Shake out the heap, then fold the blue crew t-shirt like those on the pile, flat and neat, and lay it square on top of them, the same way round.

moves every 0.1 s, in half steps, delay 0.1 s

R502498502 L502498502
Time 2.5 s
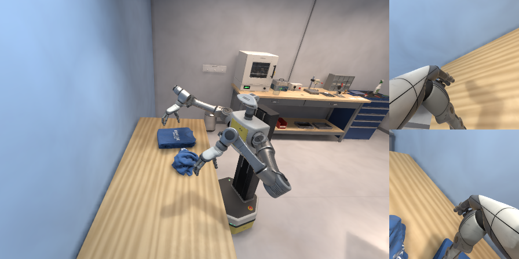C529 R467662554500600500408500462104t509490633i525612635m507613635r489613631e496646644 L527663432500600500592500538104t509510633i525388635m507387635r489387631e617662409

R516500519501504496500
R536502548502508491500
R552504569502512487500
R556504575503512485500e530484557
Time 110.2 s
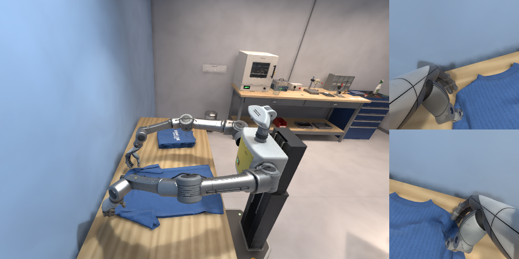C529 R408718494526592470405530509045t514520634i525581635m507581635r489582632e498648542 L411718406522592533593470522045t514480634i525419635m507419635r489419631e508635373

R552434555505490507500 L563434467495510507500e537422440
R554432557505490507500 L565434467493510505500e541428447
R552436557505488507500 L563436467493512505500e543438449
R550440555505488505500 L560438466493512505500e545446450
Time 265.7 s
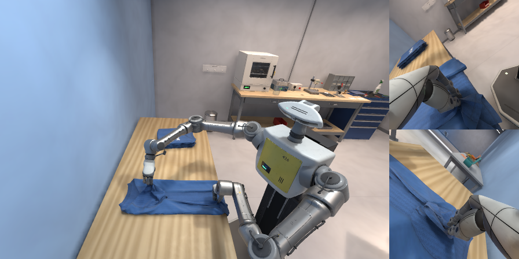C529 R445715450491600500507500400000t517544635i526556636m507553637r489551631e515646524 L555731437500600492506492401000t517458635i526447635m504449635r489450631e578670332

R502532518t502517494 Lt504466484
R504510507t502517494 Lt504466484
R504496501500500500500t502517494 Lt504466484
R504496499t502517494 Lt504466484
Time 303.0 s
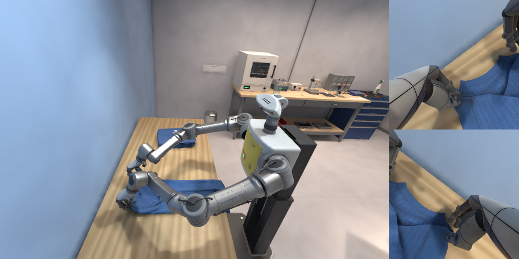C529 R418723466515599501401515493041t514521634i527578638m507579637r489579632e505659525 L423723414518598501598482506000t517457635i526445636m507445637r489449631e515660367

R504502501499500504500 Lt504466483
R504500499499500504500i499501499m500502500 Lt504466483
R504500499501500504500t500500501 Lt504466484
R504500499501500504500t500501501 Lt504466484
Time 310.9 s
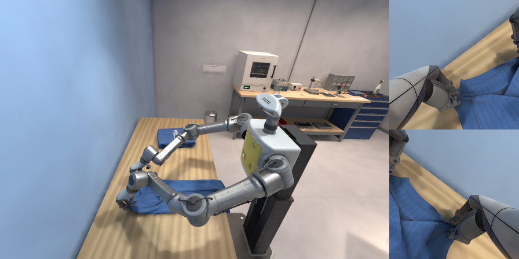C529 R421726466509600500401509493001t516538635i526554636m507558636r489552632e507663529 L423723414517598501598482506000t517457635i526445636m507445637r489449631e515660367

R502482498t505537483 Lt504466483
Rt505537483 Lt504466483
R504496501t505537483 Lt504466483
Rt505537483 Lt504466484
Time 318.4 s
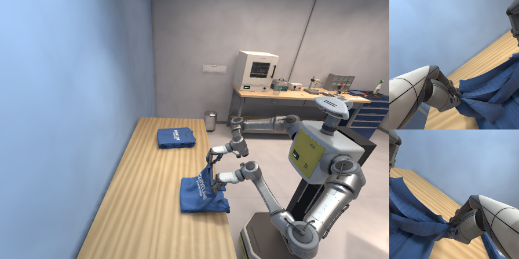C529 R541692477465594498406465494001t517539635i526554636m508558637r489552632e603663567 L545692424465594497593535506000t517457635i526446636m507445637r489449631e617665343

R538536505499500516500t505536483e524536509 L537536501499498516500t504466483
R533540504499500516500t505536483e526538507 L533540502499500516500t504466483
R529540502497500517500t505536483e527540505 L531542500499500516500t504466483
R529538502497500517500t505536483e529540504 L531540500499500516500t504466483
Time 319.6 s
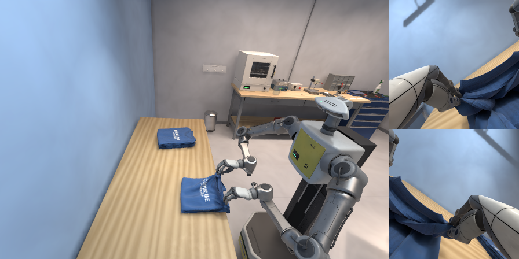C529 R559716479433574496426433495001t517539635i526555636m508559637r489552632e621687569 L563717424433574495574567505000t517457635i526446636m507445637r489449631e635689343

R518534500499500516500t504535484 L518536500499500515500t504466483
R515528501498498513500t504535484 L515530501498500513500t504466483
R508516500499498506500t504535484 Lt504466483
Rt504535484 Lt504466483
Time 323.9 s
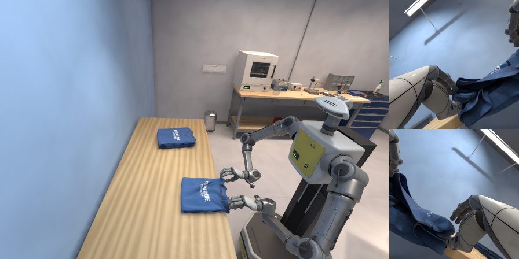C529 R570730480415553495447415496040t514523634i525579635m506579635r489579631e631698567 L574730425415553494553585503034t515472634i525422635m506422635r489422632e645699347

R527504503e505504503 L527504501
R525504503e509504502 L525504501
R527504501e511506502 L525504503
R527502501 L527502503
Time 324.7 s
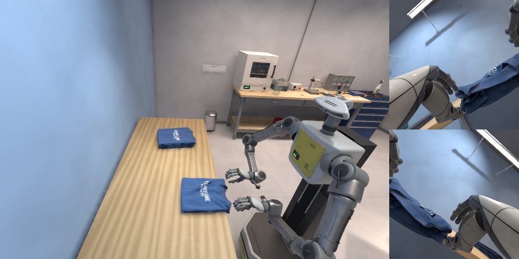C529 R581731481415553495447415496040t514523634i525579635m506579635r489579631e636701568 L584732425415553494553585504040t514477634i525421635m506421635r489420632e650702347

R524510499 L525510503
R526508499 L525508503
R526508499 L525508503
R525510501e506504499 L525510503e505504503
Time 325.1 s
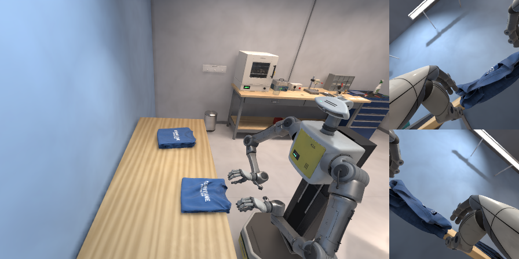C529 R586734481415553495447415496040t514523634i525579635m506579635r489579631e639703567 L589734426415553494553585504040t514477634i525421635m506421635r489420632e653704347

R516506501 L517506503e500502502
hold
R502500500 L502500500
hold
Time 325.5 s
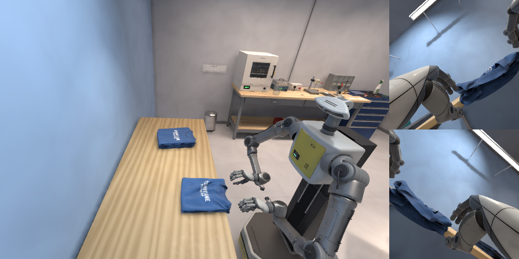C529 R588735481415553495447415496040t514523634i525579635m506579635r489579631e639703567 L592735427415553494553585504040t514477634i525421635m506421635r489420632e653705348

hold
hold
hold
R502500500
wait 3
R498498498498500502500t499497500i500503500m500503500r500503500 L498498500500500502500t499503500i500497500m500497500r500497500
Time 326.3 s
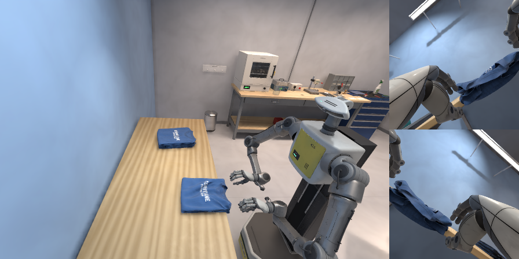C529 R588735481415553495447415496040t514523634i525579635m506579635r489579631e639703567 L592735427415553494553585504040t514477634i525421635m506421635r489420632e653705348

R496498499499500504500t499493500i500506500m500507500r500507500 L494498501501500504500t499507500i500493500m500494500r500494500
R494498499t498490500i500509500m500510500r500510500 L492498502499500504500t498509500i500491500m500491500r500491500
R494498499501500504500t498490500i500510500m500510500r500510500 L494498501499500504500t498510500i500490500m500490500r500490500
R493498497t498490500i500511500m500510500r500510500 L494498501t498511500i500490500m500489500r500489500
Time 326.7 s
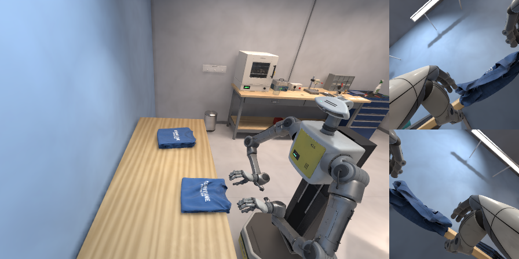C529 R587735481414551494449414497060t512513634i525589636m507589635r489590632e639703566 L590735427414551494551586503059t513486634i525411635m506411635r489411632e652705348

R493498497499500504500t498489500i500511500m500510500r500510500 L494498501501500504500t498511500i500489501m500489501r500489500
R493498497499500504500t498489500i500510500m500511500r500511500 L492498502t498511499i500489500m500489500r500489500
R491498498t498489500i500510500m500511500r500511500 L492500500501500504500t498511500i500490500m500490500r500490499
R491498498501500504500t498490500i500510500m500511500r500510500 L492498500499500504500t498511500i500493500m500490500r500490499
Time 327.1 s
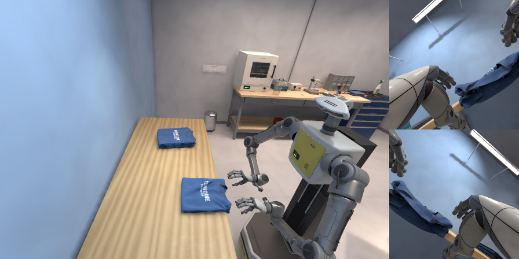C529 R585735480413549494451413497084t510501634i525601636m507601635r489602632e638704566 L588735427413549494549587504084t510499634i525399636m506399635r489398632e652705349

R493498497t499491499i500508500m500510500r500509500 L494498501499500504500t499509499i500491499m500490500r500491500
R494498499499500504500i500505499m500506500 L494498501501500504500r500494500
R494498499499500504500 L494498501501500504500r500497500
R494498499499500504500 L492498502499500504500
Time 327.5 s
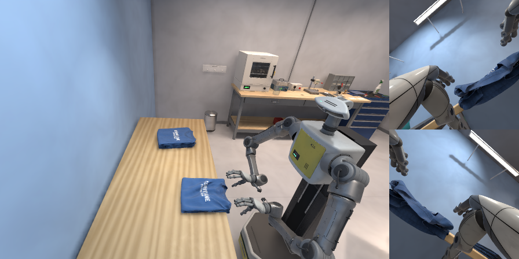C529 R583735480412547494454411497104t509490633i525610636m507612635r488612632e637704565 L587735427412546494546589504104t509509633i525388635m506387635r488387631e651705350

R493498497501500504500 L492498502499500504500
R491498498501500504500 L492498500
R493498497501500504500 L494498499501500504500
R494498499499500504500 L494498499
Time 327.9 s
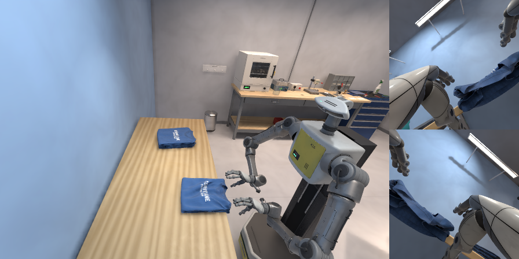C529 R581734479410544494456410497104t509490633i525608636m507613635r488613632e636704563 L584734427410544494544590503104t509510633i525388635m506387635r488387631e650705351

R492498500 L492498502499500504500
R485500499 L486498501
R479500498 L479500498
R477500496e482492493 L475502499e482492502
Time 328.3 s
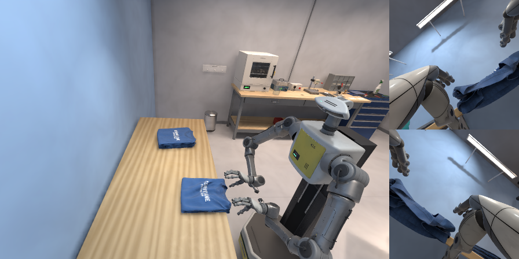C529 R578734479410543494457410497104t509490633i525608636m507613635r488613632e636704563 L582734427409542493542591503104t509510633i525388635m506387635r488387631e649705351

R475502499 L475502499
R475502499 L475500499
R477500498 L477500498
R477500498 L477500498
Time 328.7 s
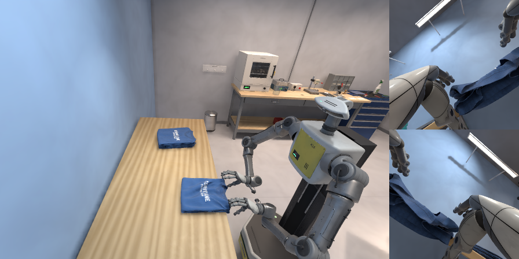C529 R572735479410543494457410497104t509490633i525608636m507613635r488613632e632702562 L576735427410542493542591503104t509510633i525388635m506387635r488387631e645703352

R475500499 L475500499
R475500499 L475500499
R477500498 L477500498
R479500498 L479500498
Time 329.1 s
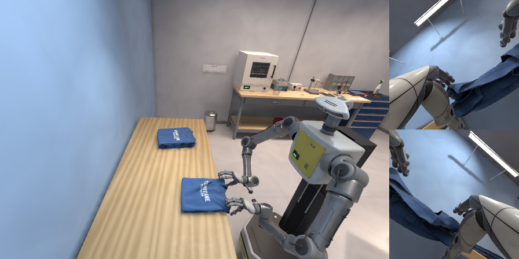C529 R567736478410543494457410497104t509490633i525608636m507613635r488613632e630702561 L570735426410542493542591503104t509510633i525388635m506387635r488387631e643703353

R481498498 L479498498e484492503
R482496500500500502500 L482498500e484492503
R482498500 L482498500
R482498500 L482498500
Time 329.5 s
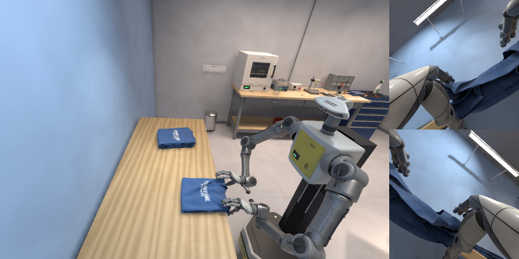C529 R563735478409542494458409497104t509490633i525608636m507613635r488613632e629701560 L566736426410542494542591503104t509510633i525388635m506387635r488387631e641702353

R481498498e485492495 L481496498
R481498498 L483496497
R484496499 L484498499
R492496500 L490498500
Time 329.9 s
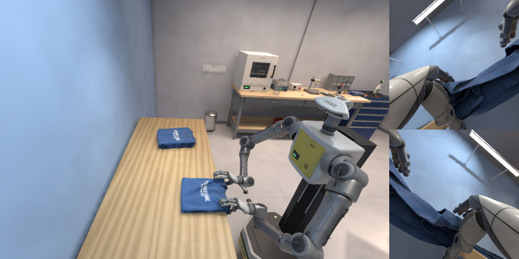C529 R558735478409542494458409497104t509490633i525608636m507613635r488613632e626700558 L562735426410542494542591503104t509510633i525388635m506387635r488387631e639701354

R498498500
hold
hold
R504498501t501504501i500502499m500498500r500499500 L504498499t501495501i500504501m500502500r500502500
R506498501t501507501i500499499m500495500r500496500 L508500500t501492501i500508501m500505500r500505500
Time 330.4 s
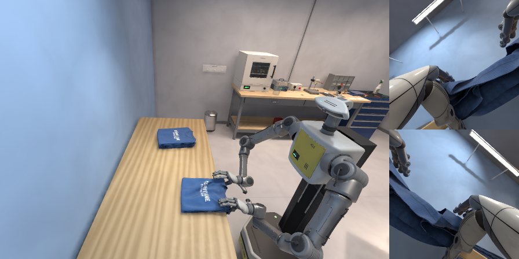C529 R558735478409542494458409497103t509491633i525608636m507612635r488612632e626700558 L561735426410542494542591503104t509509633i525389635m506388635r488387631e639701354

R508498500i500500499 L510498500m500505500r500505500
R510498500t501504500m500495500r500496500 L508498500t501495500i500504500m500505500r500505500
R510498500t501503500m500495500r500496500 L508498500t501496500i500504500m500505500r500505500
R508498500t501503500m500495500r500496500 L508498500t501495500i500504500m500505500r500505500
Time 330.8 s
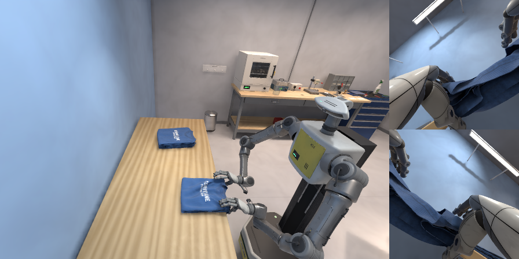C529 R559735478409542494458409497090t510498634i524603637m507605635r489607632e627700559 L563735426410542493542591503088t510500634i525397636m506395635r489394631e640701354

R508498500t501503500i501509498m500495500r500496500 L508498500t501495500i500504500m500505500r500505500
R508498500t501503500m500495500r500496500 L508498500t501495500i500504500m500505500r500505500
R508498500t501503500m500495500r500496500 L509498502t501495500i500504500m500505500r500505500
R508498500t501504500i500504499m500495500r500496500 L508498500t501495500i500504500m500505500r500505500
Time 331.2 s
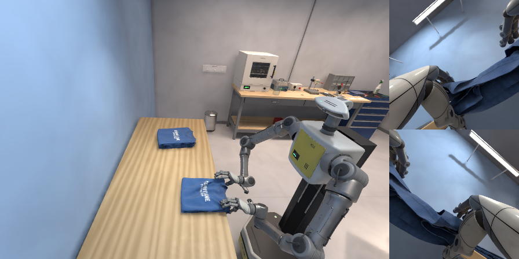C529 R561735478409542494458409497085t511503634i525610636m507599635r489602632e628701559 L564735426410542493542591503076t511494634i525403636m506401635r489401631e641702353

R508498500m500495500r500496500 L508498500t501495500i500504500m500505500r500505500
R508498500t501504500m500495500r500496500 L508498500t501495500i500504500m500505500r500505500
R508498500t501504500m500495500r500496500 L508498500t501495500i500504500m500505500r500505500
R508498500m500495500r500496500 L508498500t501496500i500504500m500505500r500505500
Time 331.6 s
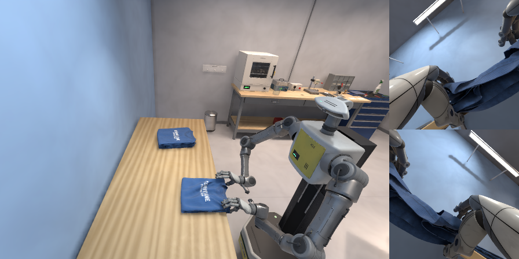C529 R562735478409542494458409497079t511507634i525612635m506592635r489596632e628701559 L566735426410542494542591503064t512488634i525408636m506408635r489408631e641702353

R506496501t501504500m500495500r500496500 L506496501t501496500i500504500m500505500r500505500
Rm500495500r500496500 L504496501t501496500i500504500m500505500r500505500
R502496502t501504500m500495500r500495500 L504496499i500505500m500505500r500505500
R504496501t501503500m500495500r500495500 L504496499t501497500i500505500m500505500r500505500
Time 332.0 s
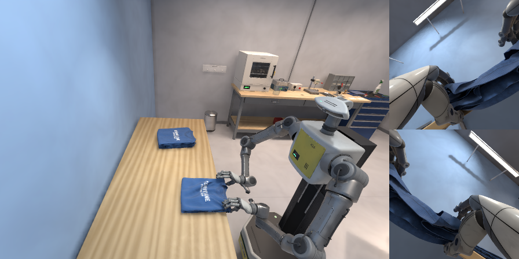C529 R563735478409542494458409497072t512511634i525612635m506586635r489591632e629701560 L566735426410542493542591503053t513483634i525414636m506414635r489414631e642702353

R504494499t501504500m500495500r500495500 L504494499t500497500i500505500m500505500r500505500
R504494499t501504500m500495500r500495500 Lt501497500i500505500m500505500r500505500
Rm500495500r500495500 L504496501t501497500i500506500m500505500r500505500
R504496501t500503500m500495500r500495500 L504496501t501497500i500506500m500505500r500505500e494494499
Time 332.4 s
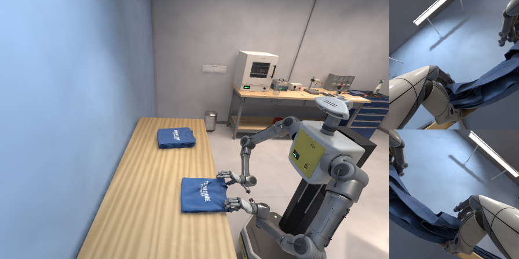C529 R563734478409542494458409497065t513515634i525612635m506580635r489585632e629701560 L567734426410542493542591503045t514480634i525419636m506420635r489420631e642702353

Rt500503500m500495500r500495500 Lt501497501i500506500m500505500r500505500
R504496499t500503500m500495500r500494500 L502494500t500497501i500506500m500505500r500505500
R504496499t500503500m500495500r500494500 Lt501496500i500506500m500505500r500505500
Rt500503500m500495500r500494500 L504496501t501494500i500506500m500505500r500505500
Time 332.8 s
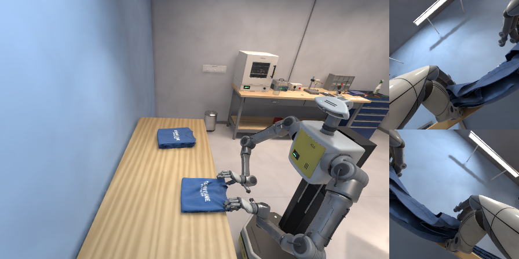C529 R564734478409542494458409497057t513519634i525612635m506573635r489577632e629701560 L567734426410542493542591503032t514476634i525428636m506427635r489427631e641701353

R502496502t500503500m500495500r500494500 L504496501t501494500i500506500m500505500r500505500
R504494501t500503500m500495500r500494500 L504496501t501495500i500506500m500505500r500505500
Rt500503500m500495500r500494500 L504496499t501495500i500507500m500505500r500505500
R504496499t501503500m500495500r500494500 L504496499t501495500i500507499m500505500r500505500
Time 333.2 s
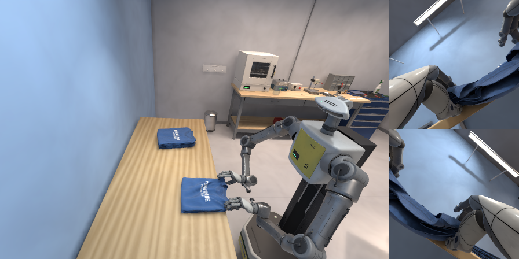C529 R564733478409542494458409497051t514522634i525612635m506566636r489569632e629701561 L568733426410542493542591503020t515470634i525435636m506434635r489434631e641701352

Rt501503500m500495500r500494500 L504496499t501494500i500508499m500505500r500505500
R504496499t501503500m500494500r500494500 Lt501494500i500507500m500505500r500505500
R502496500t501503500m500494500r500494500 L502496500t501494500i500506500m500505500r500505500
Rt501504500m500494499r500494499 Lt501493500i500507499m500505500r500505500
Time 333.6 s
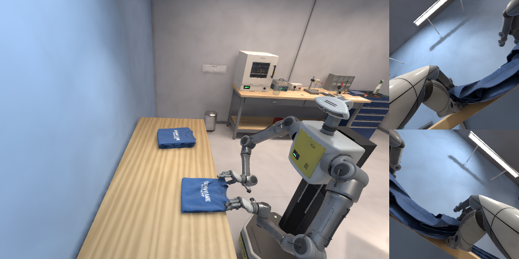C529 R564733478409542494458409497045t514525634i525612635m506560636r489561632e629701561 L568733426410542494542591503009t516465635i526442637m506439636r489440631e641701352

R500496500m500494499r500494499 L500496500t501492499i499507498m500506499r500505500
Rt501504500m500494499r500494500 L500496500t501496499m500506499r500506500
R500496500t501504500m500494500 Li499504499m500507499r500506500
Rt501504500r500496500 L500496500m500507499
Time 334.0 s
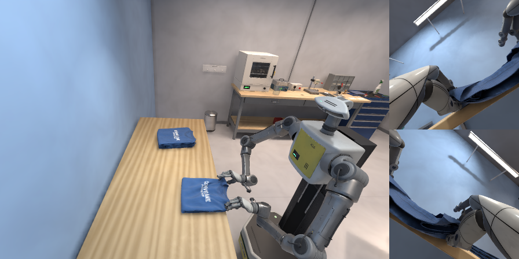C529 R564732478409542494458409497038t515529634i525612635m507554636r489554632e629700561 L568732426410542494542591503007t516467636i526444636m506444636r489446632e641701352

R500496500t501505500 Lt502481495i497509497m500504497
L500496500t504468489i496515494m499506495
Rt501505500 Lt505459483i495520491m499509494
Rt501506500 Lt505461483
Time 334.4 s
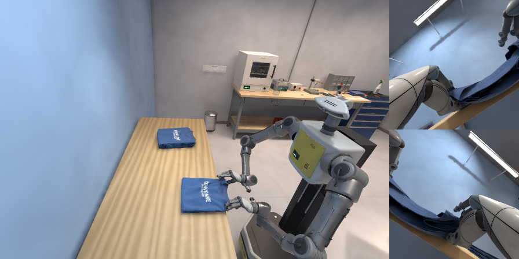C529 R564732478409542494458409497035t515531635i525612635m507554637r489552631e629700561 L567732426410542494542591503004t516464635i525445636m506443636r489447632e641701352

Rt501507499 Lt505461483m500511494
Rt501508499 Lt505462483i495521490
Rt501508498i500497501m500495498r500510501 Lt505462483
Rt502520494i499489503m499492496r500524500 Lt505462483
Rt504531488i499482504m499488493 Lt505462483
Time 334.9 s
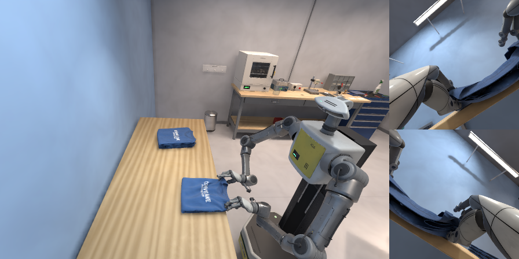C529 R564732478409542494458409497032t516534635i525610636m507554637r489558632e629700561 L567732426410542494542591503004t516464635i526445636m508443636r489447632e641701352

Rt504533485i499483503m498486492 Lt505462483
Rt503530486i500489501 Lt505462483
Rt503530486m495485492 Lt505462483
Rt503529486r500499500 Lt505462483
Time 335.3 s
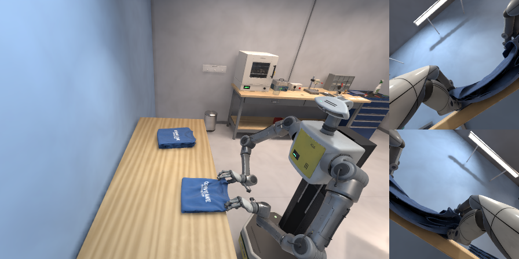C529 R564732478409542494458409497018t517540633i525591639m510558638r489575631e629700561 L567732426410542493542591503004t516464635i526445636m508443636r489447633e641701352

Rt503529487i498498500 Lt505462483
Rt503528487 Lt505462483
Rt503528487 Lt505462483
Rt503528487 Lt505462483
Rt503528487 Lt505462483
Rt503528487 Lt505462483
Rt503528487 Lt505462483
Rt503528487 Lt505462483
Rt503528487 Lt505462483
Rt503528487 Lt505462483
Rt503528487 Lt505462483
Rt503528487 Lt505462483
Rt503528487 Lt505462483
Rt503528487 Lt505462483
Rt503528487 Lt505462483
Rt503528487 Lt505462483
Rt503528487 Lt505462483
Rt503528487 Lt505462483
Rt503528487 Lt505462483
Rt503528487 Lt505462483
Rt503528487 Lt505462483
Rt503528487 Lt505462483
Rt503528487 Lt505462483
Rt503528487 Lt505462483
Rt503528487 Lt505462483
Rt503528487 Lt505462483
Rt503528487 Lt505462483
Rt503528487 Lt505462483
Rt503528487 Lt505462483
Rt503528487 Lt505462483
Rt503528487 Lt505462483
Rt503528487 Lt505462483
Rt503528487 Lt505462483
Rt503528487 Lt505462483
Rt503528487 Lt505462483
Rt503528487 Lt505462483
Rt503528487 Lt505462483
Rt503528487 Lt505462483
Rt503528487 Lt505462483
Rt503528487 Lt505462483
Rt503528487 Lt505462483
Ri500506499m498501499r500509500 Lt505462483
Rm499507500r500511501 Lt505462483
Ri500506498m498507500r500511500 Lt505462483
Ri501506498m497507499r500510500 Lt505462483
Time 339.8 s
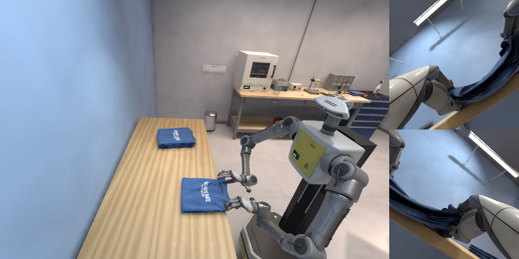C529 R564732478409542494458409497011t520557627i525597638m509571640r489584632e629700561 L567732426410542493542591503004t516464635i526445636m508443636r489447633e641701352

Ri500503499m497507499 Lt505462483
Ri500498499m499507498 Lt505462483
Rm500506498 Lt505462483
Ri500496500m500506498 Lt505462483
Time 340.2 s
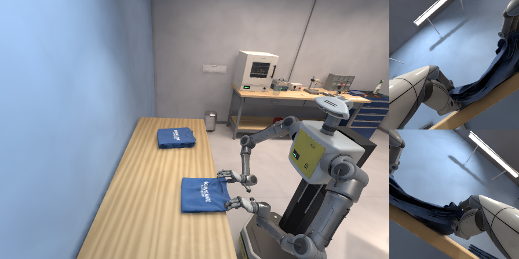C529 R564732478409542494458409497007t522567622i525598636m506581639r489592632e629700561 L567732426410542493542591503004t516464635i526445636m508443636r489447633e641701352

Ri500495500m500506498 Lt505462483
Rm500506498r500501500 Lt505462483
Rm500506498 Lt505462483
Lt505462483
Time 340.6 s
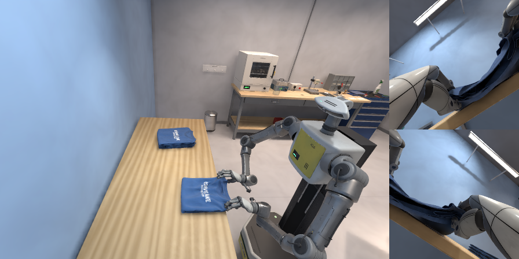C529 R564732478409542494458409497008t523567621i525593636m506589636r489593632e629700561 L567732426410542493542591503004t516464635i526445636m508443636r489447633e641701352

Lt505462483
Rt499496503i500502500m500499500 Lt505462483
Rt494473514i500498500m500496500r500497500 Lt505462483
Rt495475513m500495500r500496500 Lt505462483
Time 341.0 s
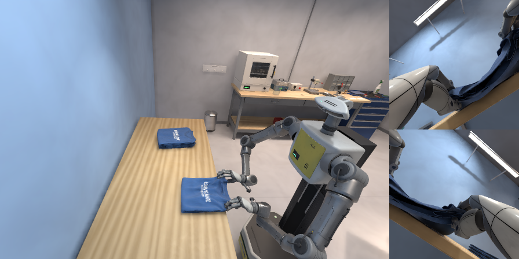C529 R564732478409542494458409497012t522564623i525594636m506592636r489593632e629700561 L567732426410542493542591503004t516464635i526445636m508443636r489447633e641701352

Rm500495500r500495500 Lt505462483
Rt499497502i500497500m500495500r500495500 Lt505462483
Rt500501500i500497500m500495500r500495500 Lt505462483
Rt500503500i500496500m500495500r500495500 Lt505462483
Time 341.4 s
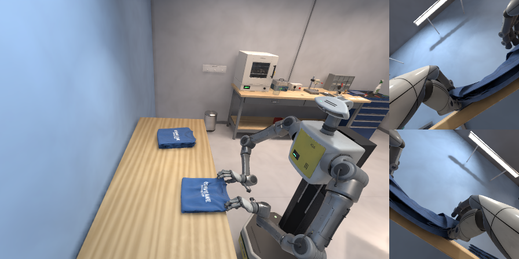C529 R564732478409542494458409497028t517543635i525590636m506585636r489586632e629700561 L567732426410542493542591503004t516464635i526445636m508443636r489447633e641701352

Rt501503500i500496500m500495500r500494500 Lt505462483
Rt500503500i500495500m500495500r500494500 Lt505462483
Rt501505500i500495500m500495500r500494500 Lt505462483
Ri500494500m500495500r500494500 Lt505462483
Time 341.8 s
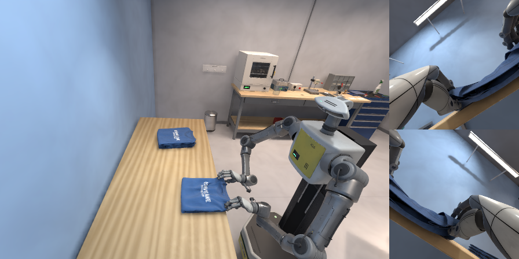C529 R564732478409542494458409497019t518546635i525584636m506578636r489579632e629700561 L567732426410542493542591503004t516464635i526445636m508443636r489447633e641701352

Ri500493500m500495500r500494500 Lt505462483
Ri500493500m500494500r500494500 Lt505462483
Ri500493500m500494500r500494500 Lt505462483
Ri500493500m500494500r500494499 Lt505462483
